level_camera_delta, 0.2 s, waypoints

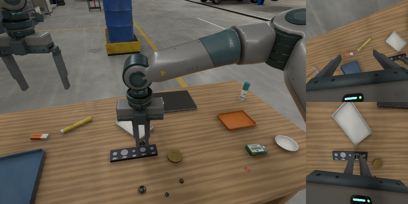R -35 440 365, 0 100 1, 100 0 6, 19. L -363 290 480, 0 100 0, 100 0 6, 128. Camera 488, 0 60 80, 100 0 0

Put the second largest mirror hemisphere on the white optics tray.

R485483541500500500499 L500500500500500500500
